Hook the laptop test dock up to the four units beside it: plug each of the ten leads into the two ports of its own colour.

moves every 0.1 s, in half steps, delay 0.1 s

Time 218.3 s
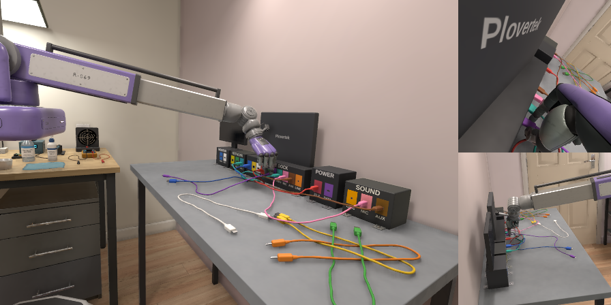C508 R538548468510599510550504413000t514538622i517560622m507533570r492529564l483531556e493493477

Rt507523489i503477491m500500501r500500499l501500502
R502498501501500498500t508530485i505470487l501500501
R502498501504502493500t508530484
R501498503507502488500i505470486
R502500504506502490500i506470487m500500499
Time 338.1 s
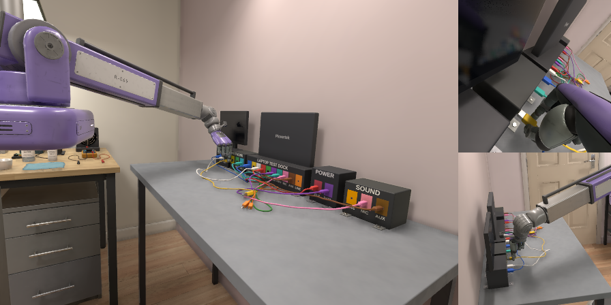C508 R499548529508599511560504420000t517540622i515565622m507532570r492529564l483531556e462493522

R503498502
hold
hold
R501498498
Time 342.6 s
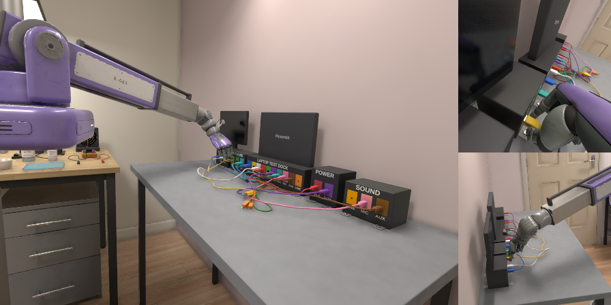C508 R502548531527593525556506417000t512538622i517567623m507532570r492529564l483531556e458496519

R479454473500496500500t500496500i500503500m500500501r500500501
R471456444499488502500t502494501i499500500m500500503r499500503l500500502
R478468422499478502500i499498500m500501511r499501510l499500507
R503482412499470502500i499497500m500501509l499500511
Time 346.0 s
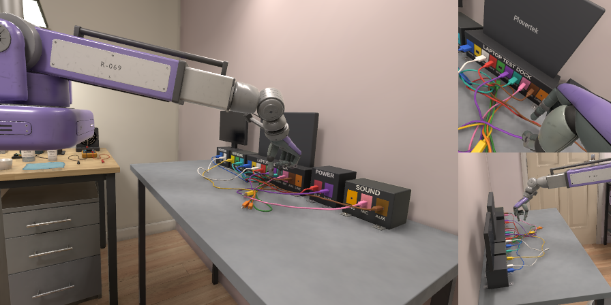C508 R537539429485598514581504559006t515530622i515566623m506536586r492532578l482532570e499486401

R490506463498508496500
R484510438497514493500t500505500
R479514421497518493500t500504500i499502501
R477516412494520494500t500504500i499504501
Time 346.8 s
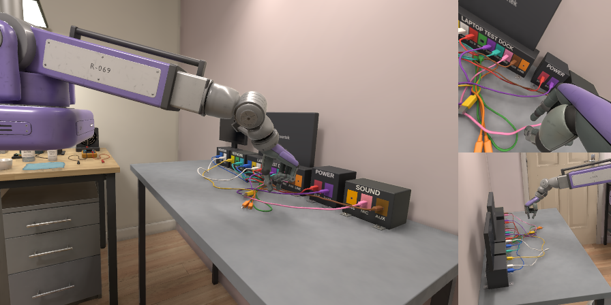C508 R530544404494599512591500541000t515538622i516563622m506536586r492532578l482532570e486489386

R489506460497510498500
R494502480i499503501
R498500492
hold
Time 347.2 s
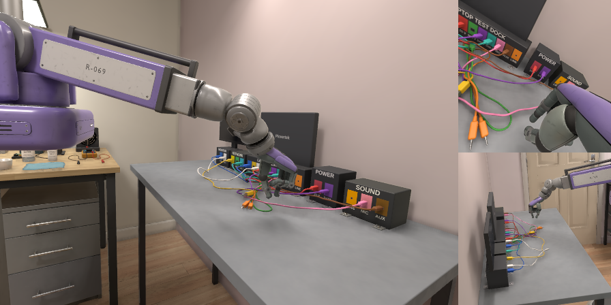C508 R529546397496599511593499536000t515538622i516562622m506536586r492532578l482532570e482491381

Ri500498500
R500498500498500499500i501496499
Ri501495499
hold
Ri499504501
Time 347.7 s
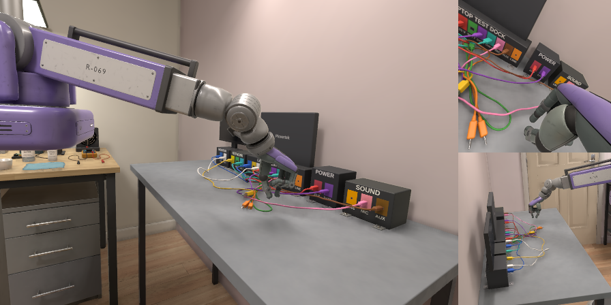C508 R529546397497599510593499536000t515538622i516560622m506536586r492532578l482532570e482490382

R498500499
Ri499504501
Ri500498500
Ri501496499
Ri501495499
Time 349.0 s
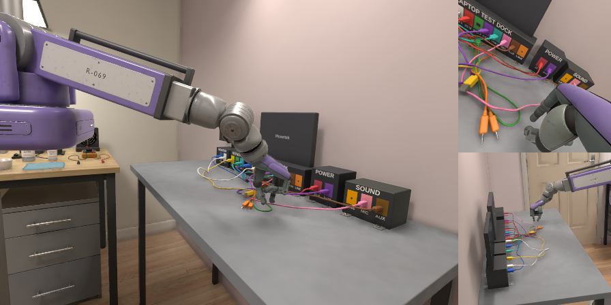C508 R525551399497599510593499536000t515538622i516562622m506536586r492532578l482532570e478495383

R500520523t500503499i500498500
R505514529t500508497i500495499m500499498r500499498l501500499
R509508531t500501500i500501500m500500501r500499500l500500501
R507508526i500501500m500500501
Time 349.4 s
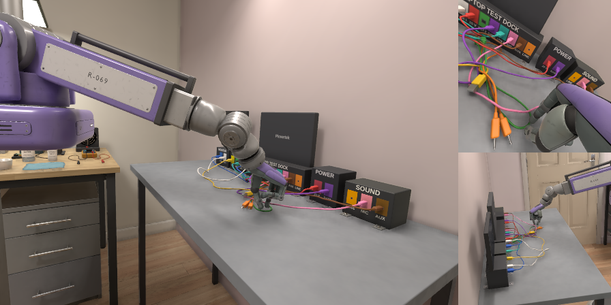C508 R525556404496599510593501536000t515540622i516557621m506536586r492532578l482532570e479498387

R506510518i500501500l500500501
R500508500
R496502481
R491502466t499500500
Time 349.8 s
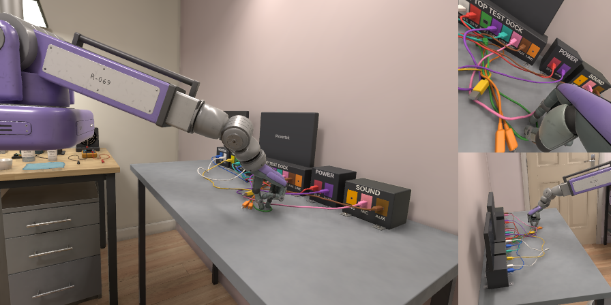C508 R526558407496599510593501536000t516539622i517557621m506536587r492531579l482532571e480500390

R487502457
R486500451
R486500451t498498500
R486500451t497498500
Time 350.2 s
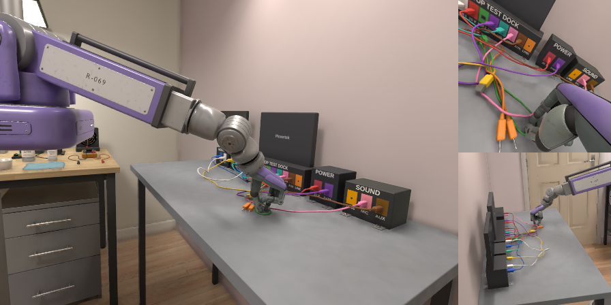C508 R524558400496599510593500536000t516540622i517557621m506536587r492531579l482532571e478500384

R487502452
R487500452t497498501
R487500452
R487500452t497497501
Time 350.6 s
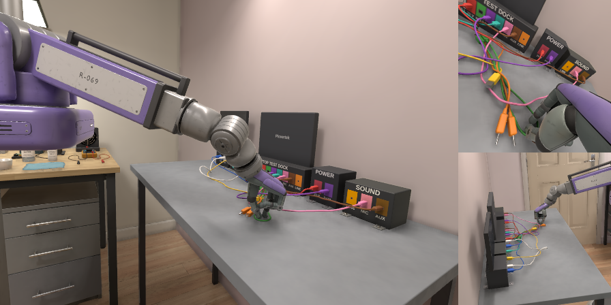C508 R521558390496599510593500536000t516540621i517557621m506536587r492531579l482532571e476500376

R490502451
R491502450
R491502450
R493502451t497497501
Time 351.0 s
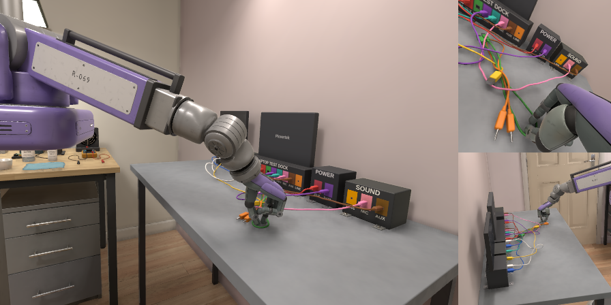C508 R519558381496599510593500536000t516540621i517557621m506536587r492531579l482532571e474500369

R497500451
R499500457
R500502467
R498502480t499501500i499508502
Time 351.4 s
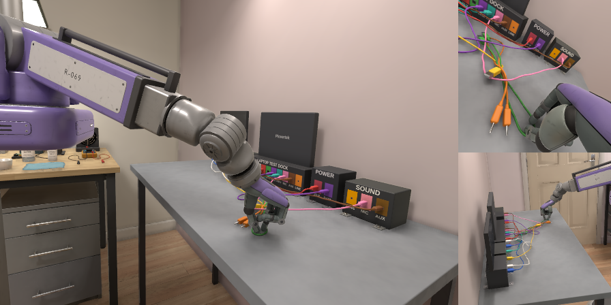C508 R518558371496599510593500536000t515540622i517557621m506536587r492531579l482532571e474500361

Rt500506498i499503501m500499497r500500497l501500498
Rt500511495i500497499m500498496r500499496l502499496
Rt500514495i501491498r500499496
Rm501498496r500499496l502499496
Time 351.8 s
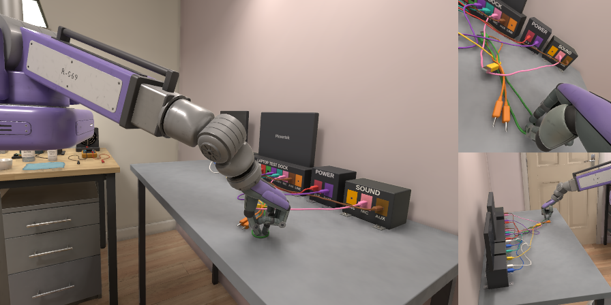C508 R518558369496599510593500536000t516543620i516559622m506536586r492531577l482532569e474500359

Rt500511497m501498496r500499496l501499496
R501500498t498493502i500501500m500500502r499501503l499501504
R501500494i500501500m500500502r499501503l499502505
R500500493i500501500l499502505
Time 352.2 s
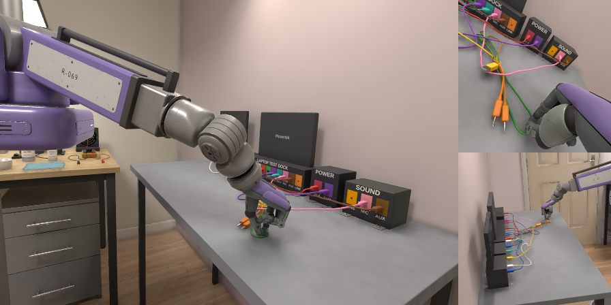C508 R518558369496599510593500536000t517545621i517557621m506537584r492530574l483530565e474500359

Ri500501500r500501501
Rt498495501l500500502
Rt497495502m500500501
Rt497494502i500501500
R500498496i500501500
R499500490t496494502
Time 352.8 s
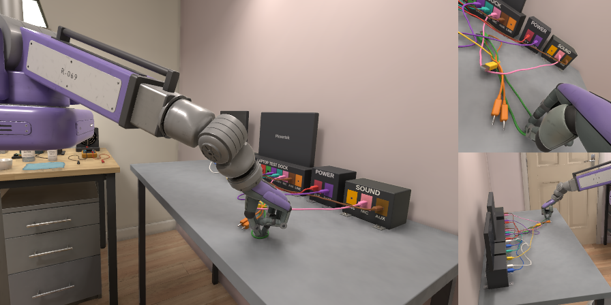C508 R518558368496599510593500536000t516542621i517555621m506537586r491532578l482532570e474500358

R499500487t496494502
R500500486
R500500486i499501500
R500500486i499500500
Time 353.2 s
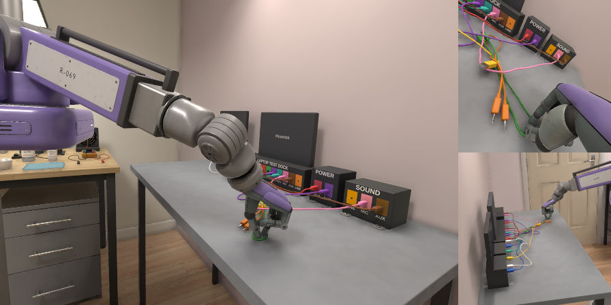C508 R518558366496599510593500536000t516539622i517555620m506537586r491532578l482532570e474500357

R500502486
R501502487t496495501
R501502487
R500502486i500501501
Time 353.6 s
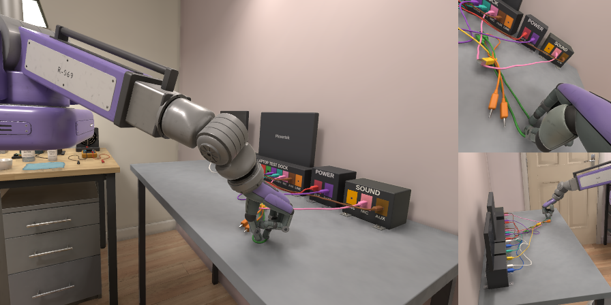C508 R518558363496599510593500536000t516539622i517556620m506537586r491532578l482532570e474500354

R500502486
R500502486
R500502486t495496501
R500502486i499502500
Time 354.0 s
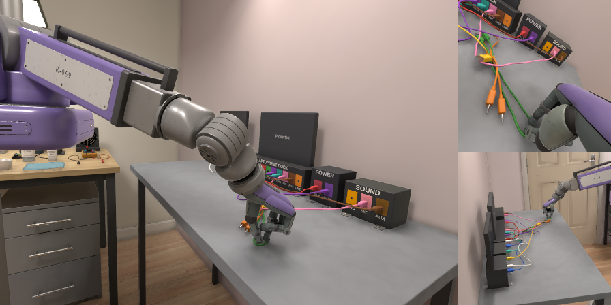C508 R518558361496599510593500536000t516539622i517555621m506537586r491532578l482532570e474500352

R499502487i499503500
R499502487
R500502486
R501502487
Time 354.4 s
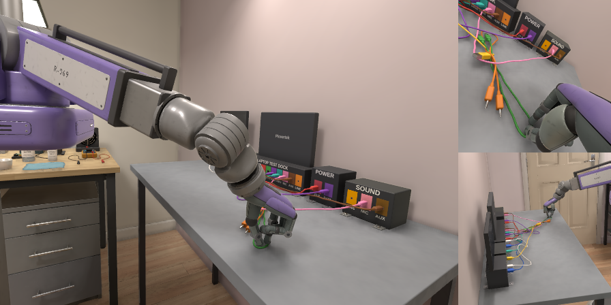C508 R518558359496599510593500536000t515539622i517556621m506537586r491532578l482532570e474500350

R501502487i499503500
R500502486
R500502486i499504500
R499502487
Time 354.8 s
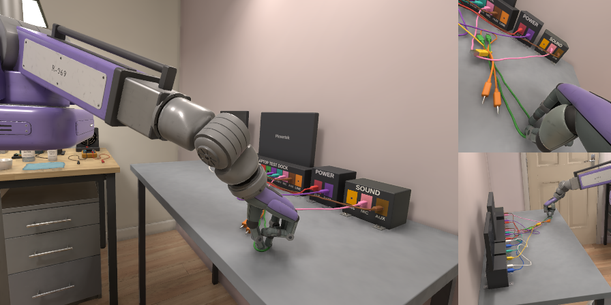C508 R518558356496599510593500536000t515539622i517556621m506537586r491532578l482532570e475500348

R499502487
R500500486i499504501
R501500487
R501502487t497495502
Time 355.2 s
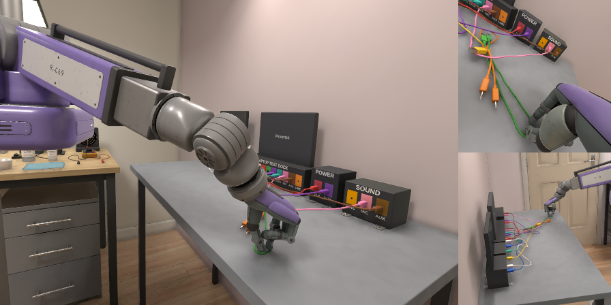C508 R518558353496599510593500536000t514539622i517556621m506537586r491532578l482532570e475500346

R500502486
R500500486i499505501
R499502487
R499502487t496495501
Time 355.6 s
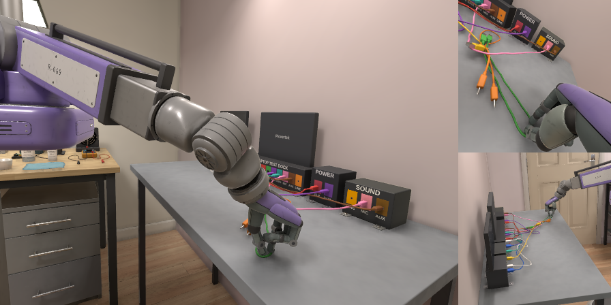C508 R518558351496599510593500536000t515539622i517557621m506537587r491532578l482532570e475500344

R500502486498500499500i500502500
R500502486i500501500
R500502488t496495500i500499499
R501502491i500497499
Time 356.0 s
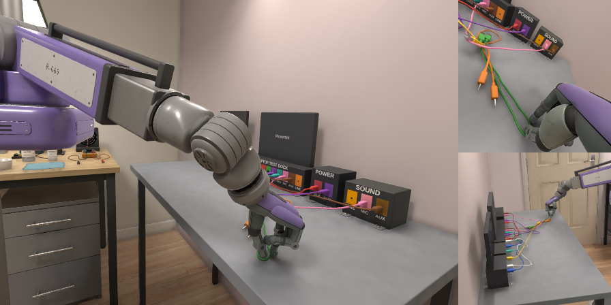C508 R518558348496599510593500536000t516539622i516560622m506537587r491532578l482532570e475501342

hold
Rt495495501i500497500
R498500499
Ri500499500
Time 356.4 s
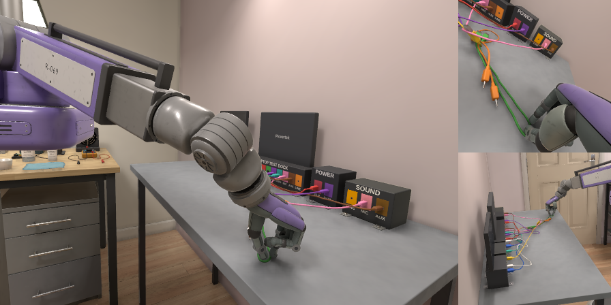C508 R518558347496599510593500536000t516539622i516557621m506537586r491532578l482532570e475501341

R499500497t495496501
R500500496
R500500493
R501500491
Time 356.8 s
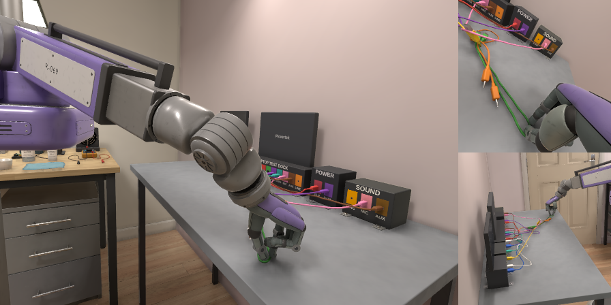C508 R518558347496599510593500536000t515538622i517556621m506537586r491532578l482532570e475501341

R503500488t495497501
R503500488
R503500488
R503500488t495497501
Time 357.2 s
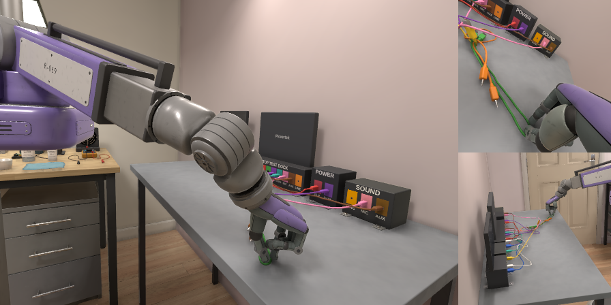C508 R519558345496599510593500536000t515539622i517556621m506537586r491532578l482532570e476501339

R504500486
R504500486
R504500486
R503502488
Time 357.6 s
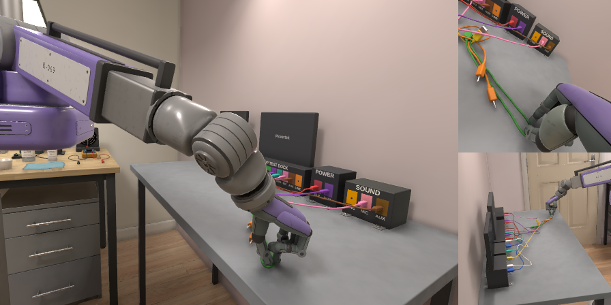C508 R520558343496599510593500536000t515539622i517556621m506537586r491532578l482532570e477501337

R503502488
R504500486t494497500
R504500486
R504500486
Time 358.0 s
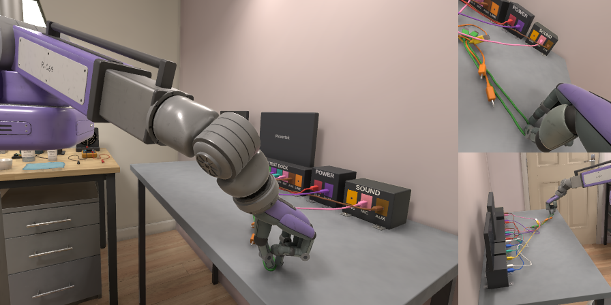C508 R520558341496599510593500536000t516539622i517556621m506537586r491532578l482532570e477501335

R503500488
R505500489t495498501
R504500490t496498501
R503500492
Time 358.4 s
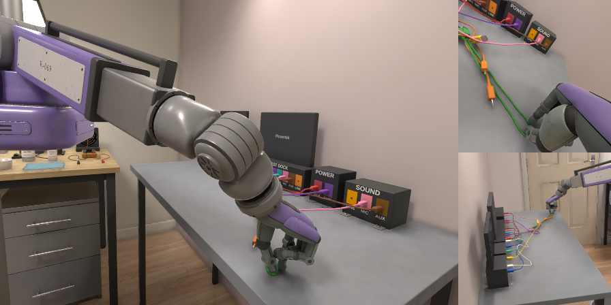C508 R521558339496599510593500536000t514539622i517556621m506537586r491532578l482532570e478501333

hold
R500500496
hold
Rt496498500
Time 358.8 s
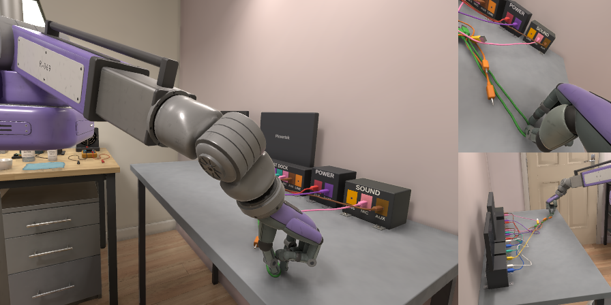C508 R521558338496599510593500536000t515539622i517556621m506537587r491532578l482532570e479501332

hold
hold
hold
R501500498
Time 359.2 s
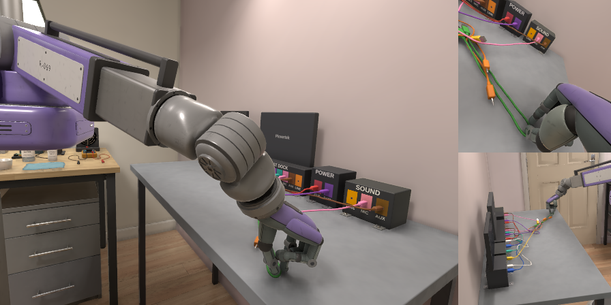C508 R521558338496599510593500536000t515539622i517556621m506537587r491532578l482532570e479501332

R500500496
R503500492
R503500488
R504500486
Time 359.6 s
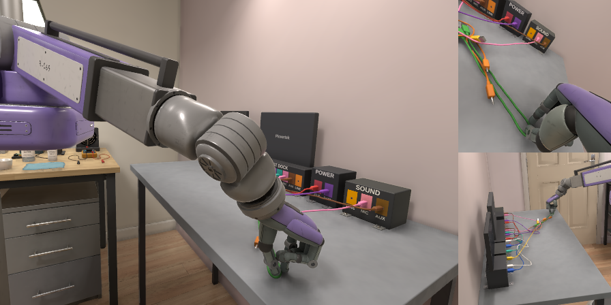C508 R521558337496599510593500536000t515539622i517556621m506537587r491532578l482532570e479501332

R503500488
R503500488
R504500486
R504500486
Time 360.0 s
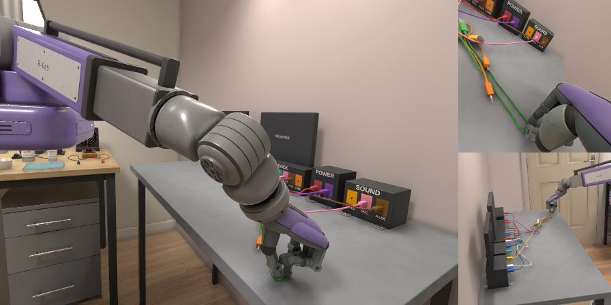C508 R522558335496599510593500536000t516540621i517556621m506537587r491532578l482532570e480501330

R503500488
R502500489t496498501
R503500488
R503500488
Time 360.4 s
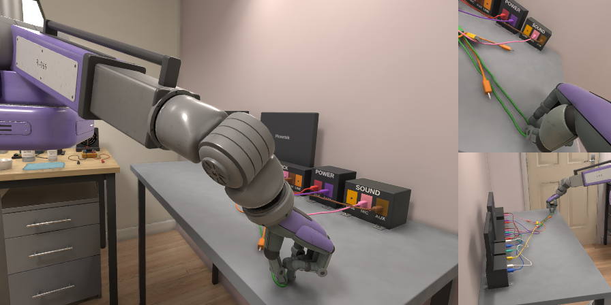C508 R523558332496599510593500536000t514539622i517556621m506537587r491532578l482532570e480501328

R505500489
R505502489t497498500
R503502488
R503502488
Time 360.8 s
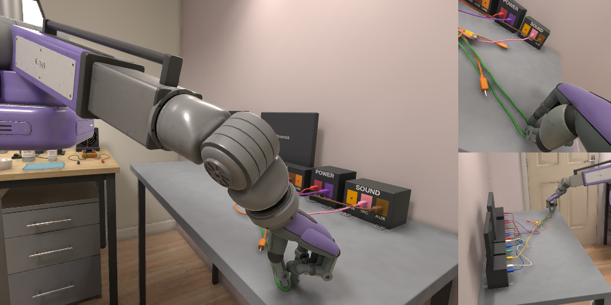C508 R524558330496599510593500536000t514539622i517556621m506537587r491532578l482532570e481501326

R503500488
R503500488t497499501
R503500488
R502500489
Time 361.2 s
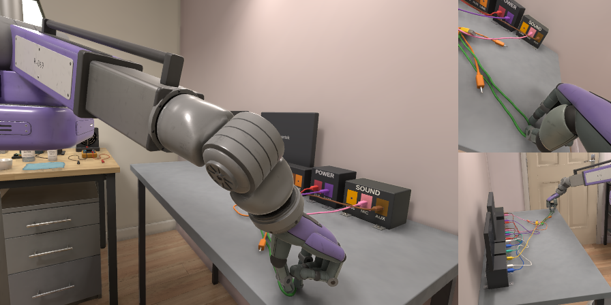C508 R524558328496599510593500536000t514539622i517556621m506537587r491532578l482532570e482501323

R504500490t498499500
R503502492
hold
R501500498
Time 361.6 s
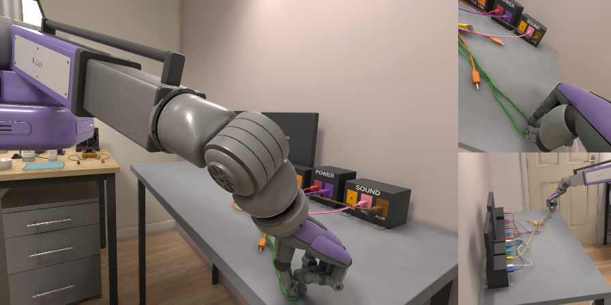C508 R525558326496599509593500536000t515539622i517556621m506537587r491532578l482532570e483501321

hold
hold
hold
R499500497
R501500494
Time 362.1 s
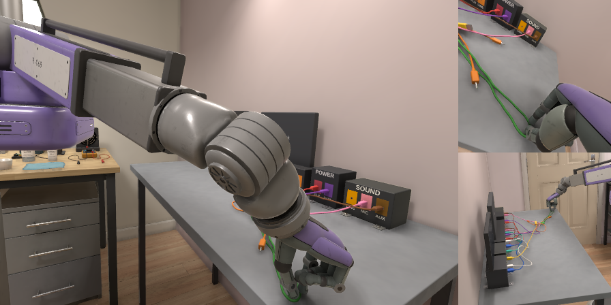C508 R525558325496599509593500536000t514539622i517556621m506537587r491532578l482532570e483501321

R505500489t499500500
R507500485
R506500483
R506500483
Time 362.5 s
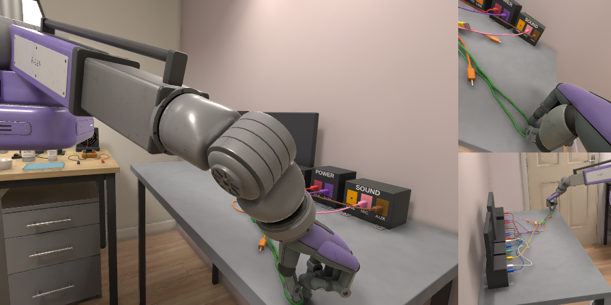C508 R526558323496599510593500536000t515539622i517556621m506537587r491532578l482532570e484501319

R506500483
R506500483
R505500484
R506500487t499500500i500501500
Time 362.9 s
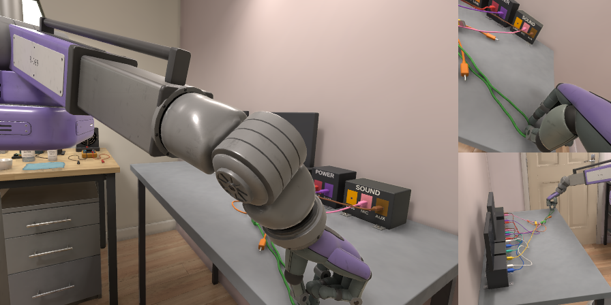C508 R527558319496599510593500536000t515539622i517556621m506537587r491532578l482532570e485502316

R504500490
R501500494
hold
R500500500
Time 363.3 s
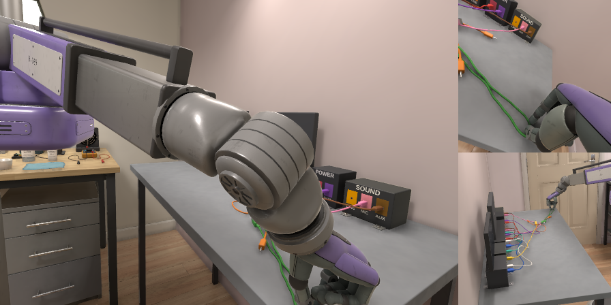C508 R528558317496599510593500536000t515539622i517557621m506537587r491532578l482532570e486502314

hold
R500500500
hold
R500492504t499500500
R497478512
R496462528t500501500i500499500
R495450546502498501500t501500500
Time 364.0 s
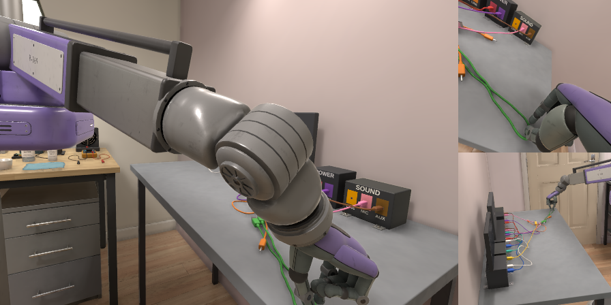C508 R528555319496599509593500536000t515539622i517557621m506537587r491532578l482532570e486500315

R493456564504496500500
R490472576506496501500
R489486585506494501500
R490492588505494503500
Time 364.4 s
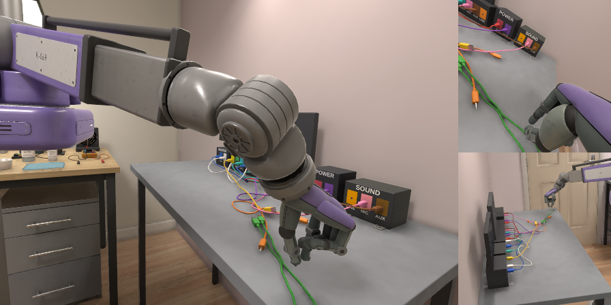C508 R527548332495599512592500538000t515539622i517556621m506537587r491532578l482532570e485493324

R489494590505494503500t499496500i499504501
R489494590508494503500t500493500i499507501
R490492588508494503500t500492500i499508501
R490492588506494501500
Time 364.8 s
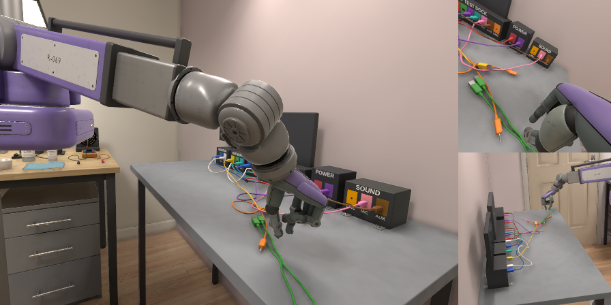C508 R525547350493599515591500542000t515534622i516561622m506537587r491532578l482532570e483492338

R488494587506494501500t500497500
R488494587506494501500
R491492582505494503500
R491492575505494503500
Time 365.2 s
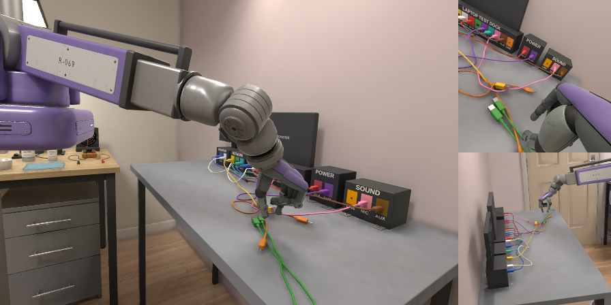C508 R522546368491598518589500546005t515530622i516565622m506537587r491532578l482532570e482492351

R492494561505496503500
R494496548
R496498528504498500500
R499498513
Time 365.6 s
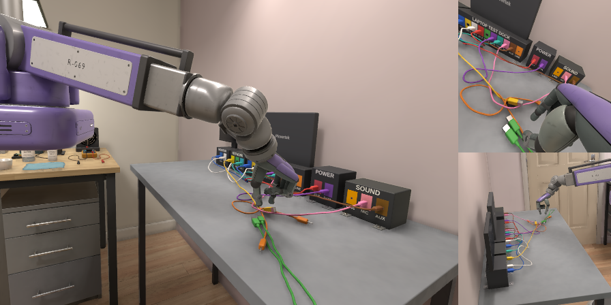C508 R521545380488597520588501548005t515530622i516565622m506537587r491532578l482532570e481491361

hold
R500498500500500500500
hold
R498502499501502498500
R497510501504506493500
